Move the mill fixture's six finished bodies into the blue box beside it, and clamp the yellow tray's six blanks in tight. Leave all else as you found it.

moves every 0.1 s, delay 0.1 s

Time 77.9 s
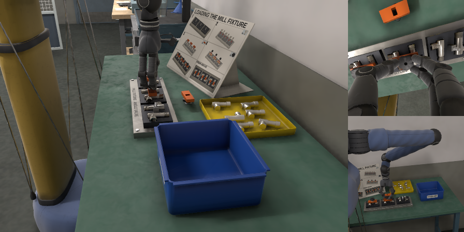C528 R479594482500600500493500400028t500471676i515522677m485521678e465459387

R502498503501451500500e496497497
R501498503501456500500
R501498503501463499500t500517494i500486495m500486495e497495498
R501498503500473499500t500506499i500495499m500495499
R501498503500484500500t500499500i500501500m500501500
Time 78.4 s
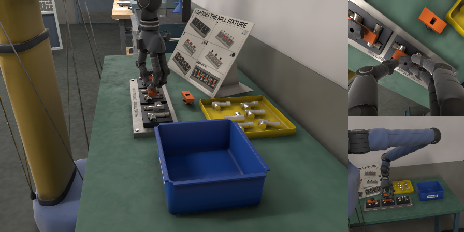C528 R479594481500600500568500427028t500471676i515522677m485521678e466458387

R500498503500496500500t500498500i500502500m500502500
R500498503501508500500t500497500i500503500m500503500
R499498502500522500500t500497500i500504500m500504500
R499499502500533500500t500496500i500507500m500509499
R499499502500542500500i500506500m500510499e495501497
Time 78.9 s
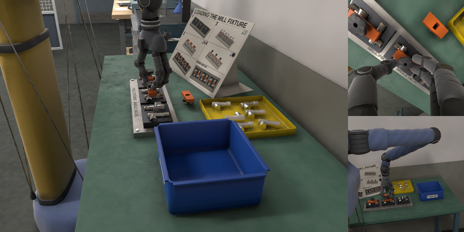C528 R480594482500600500568500427036t500467676i515526678m485525678e466458388

R499499501500547500500t500501500m500505500
R499498501500548500500i500502500
R498499501500548500500
R499499501499548500500e497501497
R499499501499549500500
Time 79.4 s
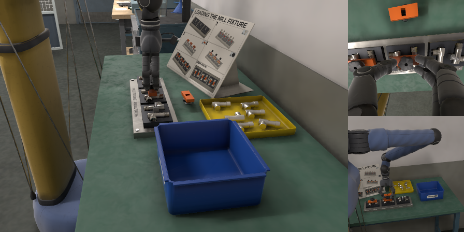C528 R480594482500600500492500400043t500466676i515532678m485533678e464460387

R500498502500549500500
R498499501500548500500e493502497
R499499501499548500500
R499498501499549500500
R499499501500549500500e493502496
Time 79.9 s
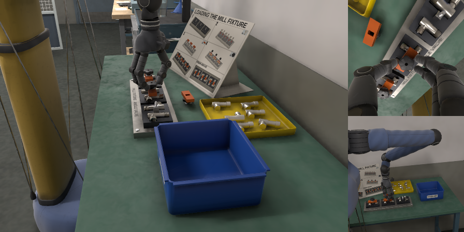C528 R480594482500600500417500444043t500466676i515532678m485533678e464460387

R499499501500548500500
R499499501500548500500
R499498501500549500500e495501498
R499498502499549500500
R499498502499548500500
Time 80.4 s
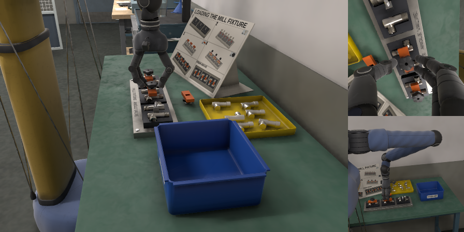C528 R479594482500600500404500530043t500466676i515532678m485533678e462462386

R499499501500548500500e493502497
R499499501500548500500
R499499501500548500500
R499499501500549500500e494502497
R499498501500549500500
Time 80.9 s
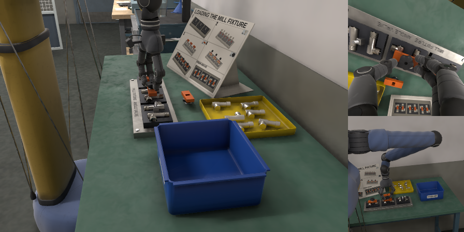C528 R479594482500600500462500593043t500466676i515532678m485533678e462463386

R499498501500549500500e495500498
R499499501500548500500
R499499501500548500500
R499499501500548501500e495501497
R499499501500549501500
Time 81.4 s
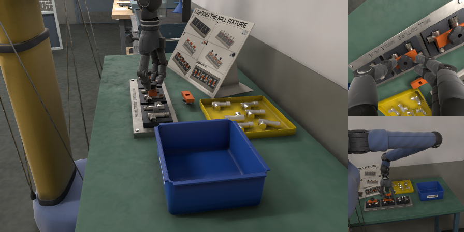C528 R480594482500600500549500587043t500466676i515532678m485533678e461464385

R499499501499549500500
R498499501499549500500e496501497
R499498501500546500500
R500498501500541500500
R499499501500533500500t500507500i500493500m500492500
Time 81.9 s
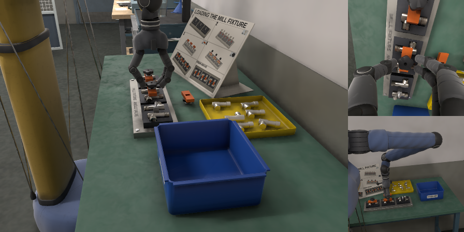C528 R480594482500600500598500518043t500466676i515532678m485533678e460465385

R499499502500523500500t500502500i500499500m500499500e496499497
R499499502500513500500t500508498i500494499m500494499
R500498502500506500500t500516495i500490497m500490497
Rt500523492i500484495m500484495
R500498501t500521492
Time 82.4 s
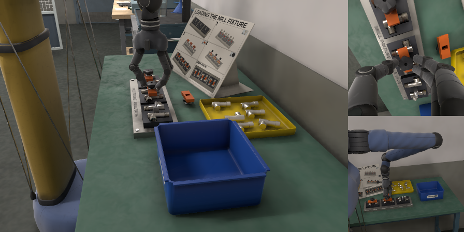C528 R479594482499600500598501480031t500471676i515525677m485525677e460466385

Rt500524491i500485496m500485495
R501498501499495499500t500522492i500486496m500486496
R501498501500487499500i500487496
R501498501500477500500t500521492i500488496m500488496
R501498501500467500500t500520493e499496499
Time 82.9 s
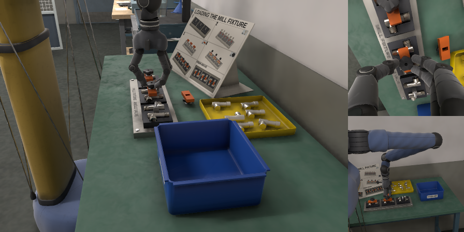C528 R479594482500600500599500488028t500472676i515523677m485523677e460466385

R501498501500458500500
R501498501500453499500i500489496
R501498501500450499500e497497498
R501498501500450500500
R501498502500450500500i500489497m500489497
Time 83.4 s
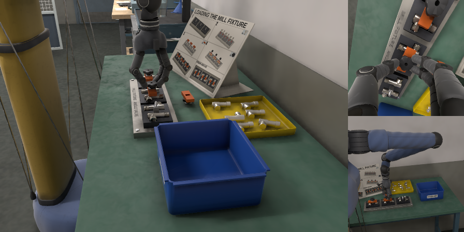C528 R479594482500600500582500558028t500472676i515523677m485523677e461465385

R501498502500450499500e498496498
R501498502500450499500
R501498502500449500500
R501498502500449500500e498496497
R501498502500450499500
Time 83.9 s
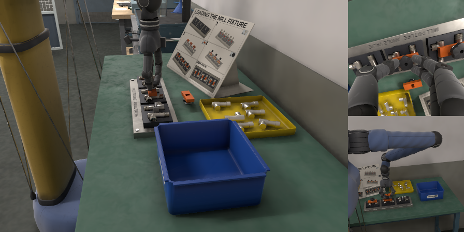C528 R479594482500600500506500600028t500472676i515523677m485524677e462464386

R500498502500450499500
R500498502500450500500e498496497
R500498502500450500500
R500498503500449500500
R500498503500449499500t500518494e498497498
